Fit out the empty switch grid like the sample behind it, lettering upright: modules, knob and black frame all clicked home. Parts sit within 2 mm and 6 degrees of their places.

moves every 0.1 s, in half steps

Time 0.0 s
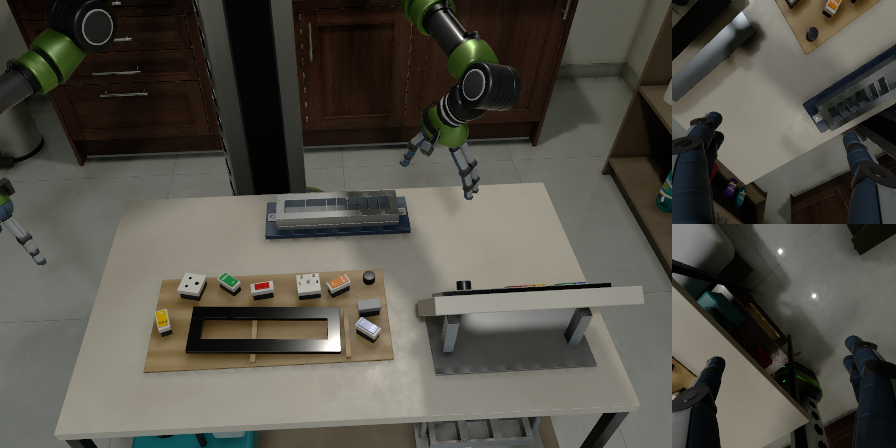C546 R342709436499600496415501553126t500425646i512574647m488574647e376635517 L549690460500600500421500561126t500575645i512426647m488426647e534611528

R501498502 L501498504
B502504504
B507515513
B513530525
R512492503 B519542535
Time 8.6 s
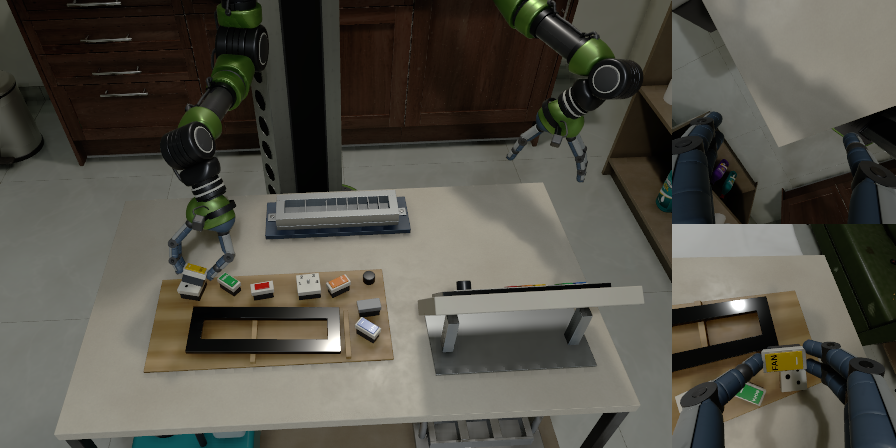C546 R433716425470581450405470508040t500471644i512529646m488528646e449663539 L612705485500600500410500544126t500575645i512426647m488426647e583626548

R549498541517396530500
R549498541517396530500
R549498541515398531500
R551496542514398532500
R552498544514400537500
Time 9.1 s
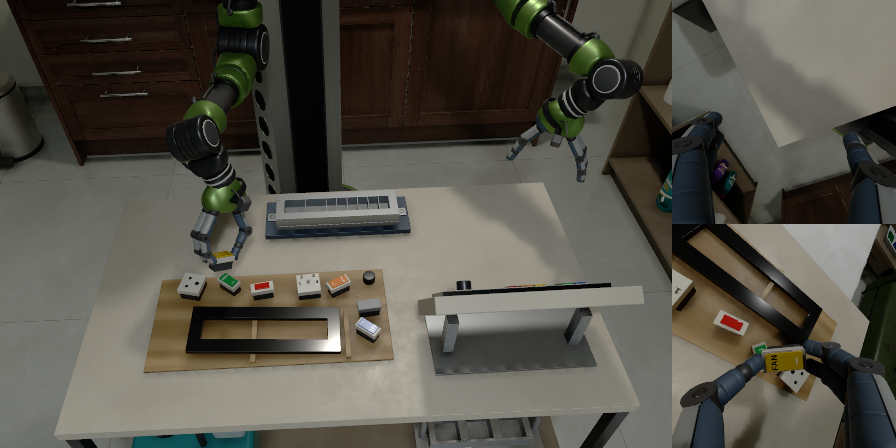C546 R444716434492582444436452439040t500471644i512528646m488528646e449664540 L612705484500600500410500544126t500575645i512426647m488426647e583626548

R556498546512402541500
R560498548507402544500
R564498550504404546500
R566496553503404548500
R568496552501404549500
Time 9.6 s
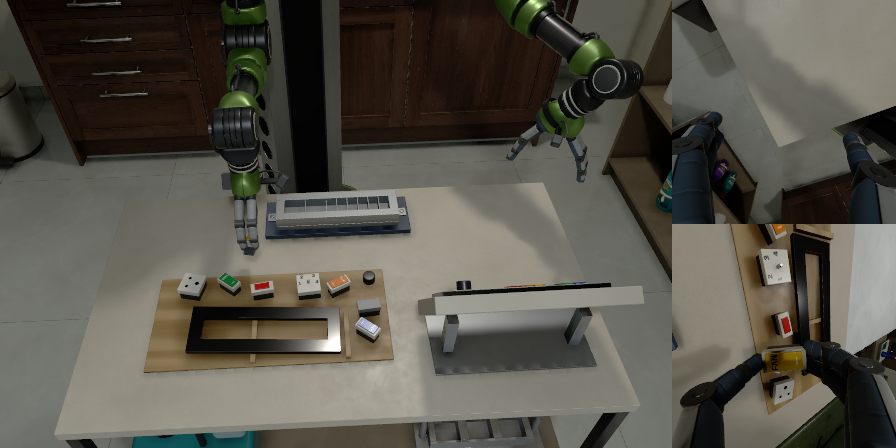C546 R458715444504584446511446416040t500471644i512528646m488528646e451664545 L612705484500600500410500544126t500575645i512426647m488426647e583626548

R569498554498404548500
R567498551497404547500
R564498550494402546500
R560498548495402544500
R557498548492400540500
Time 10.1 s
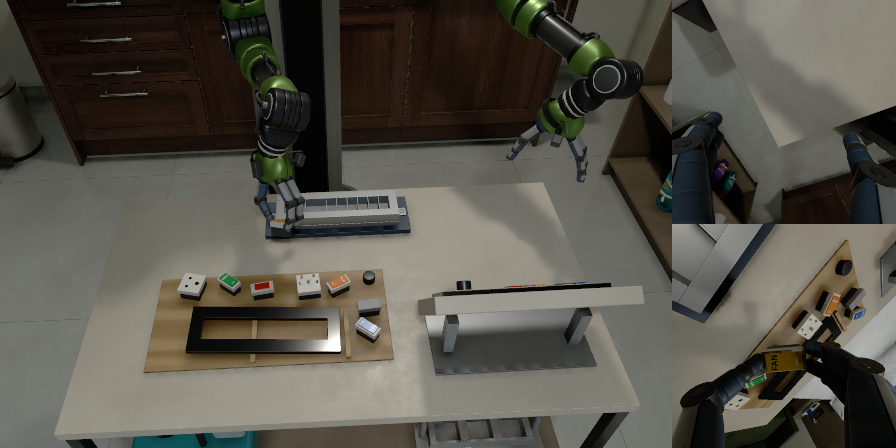C546 R472715455513585449579460453040t500471644i512528646m488528646e449664555 L612705485500600500410500544126t500575645i512426647m488426647e583626548

R555496544493400538500
R553496543495398534500
R552498541495398531500
R552498541500396530500
R551498539502396530500
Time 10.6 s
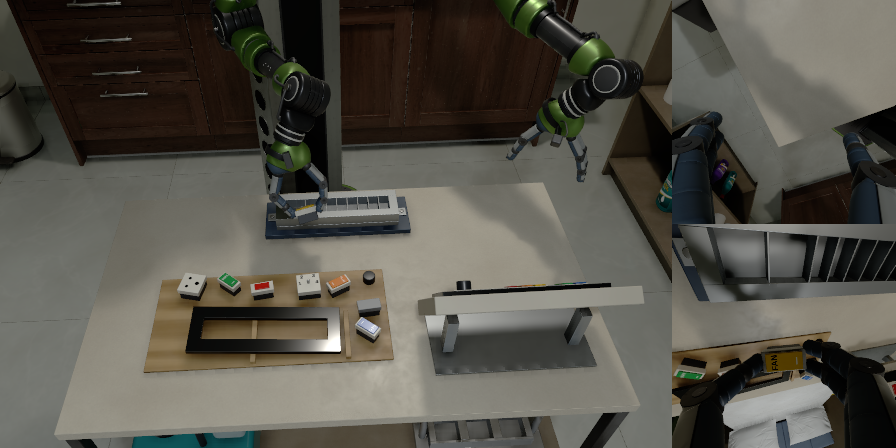C546 R484715464527589462595482526040t500471644i512528646m488528646e443663565 L612705485500600500410500544126t500575645i512426647m488426647e583626547

R553496538506398532500
R553498538510400535500
R555498539513400538500
R557498540516402543500
R559500541520406547500
